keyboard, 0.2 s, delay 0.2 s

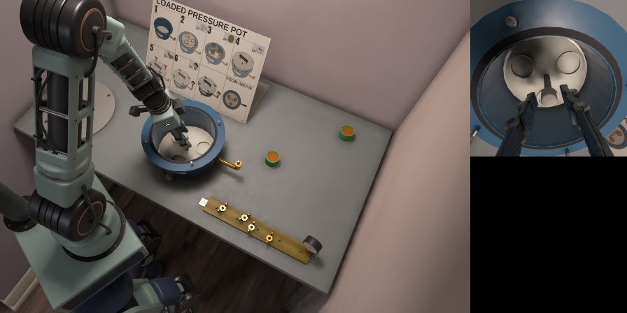R -155 977 599, 23 97 6, -25 0 97, 44. Camera 1072, 0 88 48, 100 0 0

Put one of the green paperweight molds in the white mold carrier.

> d8 r37 w1 l1
